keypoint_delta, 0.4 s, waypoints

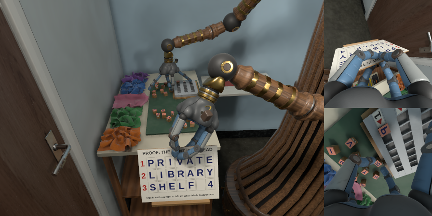R 3 651 1235, 0 100 1, 28 1 -96, 28, tips 0 -24 179, 146 0 158, 0 24 179, -146 0 158. L 12 456 433, -50 76 -41, -61 -65 -46, 4, tips 0 12 176, 11 0 175, -1 -12 176, -11 -1 175. Base. Camera 1484, -5 55 83, 100 8 0

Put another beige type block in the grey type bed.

R501510500498500504501500495t500501500i500500500m500500500r500500500 L500500500502503502497497498t496478485i467482472m513537468r534512471 B500500500
